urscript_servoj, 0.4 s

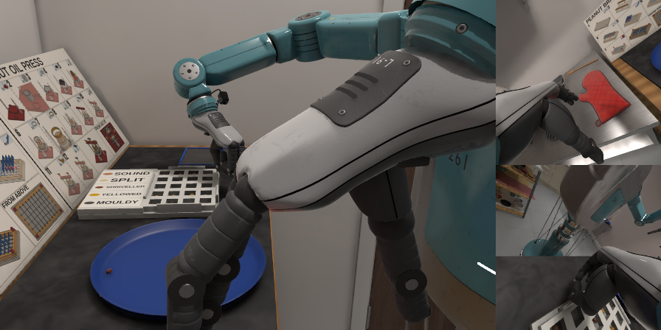R joints 93 76 -101 84 128 -88 -114, 375 -420 43, -2 5 -100, -44 90 5, 0, tips 18 38 105, 19 53 108, 7 44 67. L joints 78 56 -41 132 66 -106 60, 446 244 237, 0 0 -100, -100 0 0, 96, tips 15 12 123, 21 -106 124, 4 -106 125. Torso joints 279. Base. Camera 517 422 391, -20 -92 -35, -98 21 0
servoj([1.6149, 1.3298, -1.7612, 1.4722, 2.2348, -1.5392, -1.9937]) # right
rq_move(255) # right
set_thumb([0.018, 0.038, 0.105]) # right
set_index([0.019, 0.053, 0.108]) # right
set_middle([0.007, 0.044, 0.067]) # right
servoj([1.3569, 0.9722, -0.7125, 2.3082, 1.1528, -1.8543, 1.0419]) # left
rq_move(0) # left
set_thumb([0.015, 0.012, 0.123]) # left
set_index([0.021, -0.106, 0.124]) # left
set_middle([0.004, -0.106, 0.125]) # left
set_torso([0.279])
set_base([0.000, 0.000, 0.0000])

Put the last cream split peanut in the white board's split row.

servoj([1.6358, 1.1866, -1.7985, 1.2076, 2.2678, -1.6163, -2.1030]) # right
set_thumb([0.018, 0.039, 0.105]) # right
set_index([0.019, 0.051, 0.106]) # right
servoj([1.3553, 0.9727, -0.7133, 2.3088, 1.1516, -1.8533, 1.0422]) # left
set_base([0.000, 0.000, 0.0002])
